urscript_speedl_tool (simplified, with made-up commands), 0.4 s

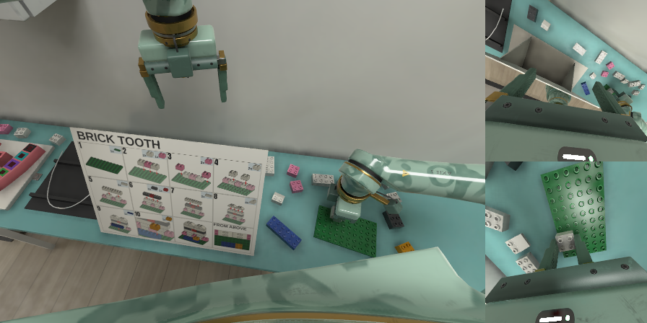R 262 587 214, 11 99 -4, -33 0 -94, 30. L -98 297 338, 0 100 0, 99 0 15, 110. Base. Head -9 57. Camera 622, 0 84 54, 100 0 0

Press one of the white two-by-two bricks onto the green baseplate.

right: speedl(in_tool([-0.004, 0.000, 0.037, 0.00, 0.00, 0.00]), a=5)
right: rq_move(255)
left: speedl(in_tool([0.000, 0.000, 0.000, 0.00, 0.00, 0.00]), a=5)
left: rq_move(0)
set_base([0.000, 0.000, 0.000])
set_head([0.00, 0.00])
